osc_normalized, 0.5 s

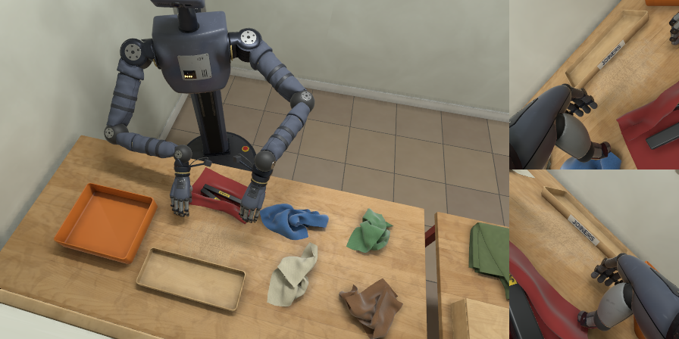R 593 -87 28, 25 -4 -97, 96 -16 25, 60, tips 15 10 125, 21 84 125, 4 84 125, -12 85 122, -28 87 109. L 668 160 106, 0 1 -100, -85 53 0, 60, tips 15 -9 124, 21 -84 125, 4 -84 125, -13 -85 122, -28 -87 109. Base. Camera 1194 135 1219, -53 5 -85, 11 99 -1

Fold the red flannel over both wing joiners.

[-0.003, 0.001, -0.028, -0.012, 0.005, 0.000, -0.26, -0.008, -0.006, 0.000, 0.000, 0.000, 0.000, 0.000, 0.000, 0.000, 0.000, 0.000, 0.000, 0.000, 0.000, 0.000, 0.000, 0.000, 0.000, 0.000, 0.000, 0.000, -0.25, 0.000, 0.000, 0.000, 0.000, 0.000, 0.000, 0.000, 0.000, 0.000, 0.000, 0.000, 0.000, 0.000, 0.000, 0.000, 0.000, 0.000, 0.000]
